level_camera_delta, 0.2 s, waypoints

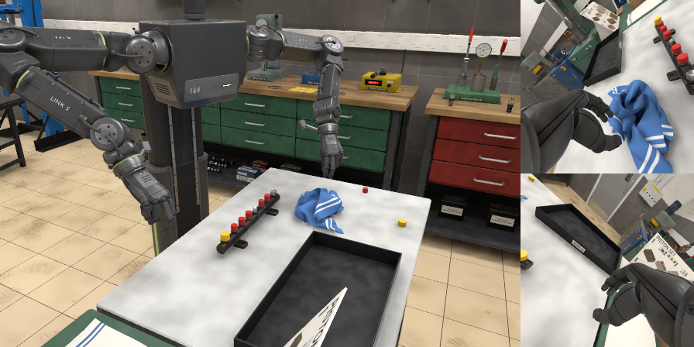R -210 427 727, -1 100 0, 85 1 -53, 31, tips 13 18 105, 20 61 105, 5 61 106, -8 34 55, -18 33 50. L 212 493 1165, 0 100 0, -11 0 99, 30, tips 13 -18 105, 20 -60 105, 5 -61 106, -8 -34 55, -18 -33 50. Base. Camera 603, 0 40 92, 100 -1 0

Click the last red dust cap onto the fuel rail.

R500500500499499499500t499500500i501499500m500500500r500500500l500500499 L600500550500503500500t500500500i500500500m500500500r500500500l501500499 B500500499
